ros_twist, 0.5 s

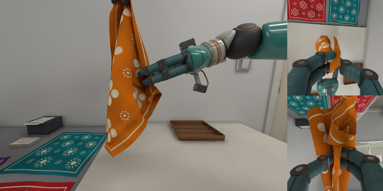R 454 -4 1094, 0 94 -34, -100 -1 0, 0, tips 0 -6 142, 12 9 145, -12 9 145. L 449 51 1265, 22 14 -97, 98 -1 22, 0, tips 0 4 143, 12 -6 145, -12 -6 145. Base. Head 0 8. Camera 200 0 1084, 99 0 -14, 0 -100 0

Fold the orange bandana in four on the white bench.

right_twist: {linear: {x: 0.000, y: 0.003, z: -0.062}, angular: {x: 0.00, y: 0.00, z: 0.00}}
right_gripper: {position: 0.010}
right_thumb: {thumb_x: 0.000, thumb_y: -0.013, thumb_z: 0.005}
right_index: {index_x: 0.000, index_y: 0.011, index_z: 0.003}
right_middle: {middle_x: 0.000, middle_y: 0.009, middle_z: 0.003}
left_twist: {linear: {x: 0.000, y: 0.000, z: 0.000}, angular: {x: 0.00, y: 0.00, z: 0.00}}
left_gripper: {position: 0.000}
left_thumb: {thumb_x: 0.000, thumb_y: 0.000, thumb_z: 0.000}
left_index: {index_x: 0.000, index_y: 0.000, index_z: 0.000}
left_middle: {middle_x: 0.000, middle_y: 0.000, middle_z: 0.000}
cmd_vel: {linear: {x: 0.000, y: 0.000}, angular: {z: 0.000}}
head: {pan: 0.00, tilt: 0.00}
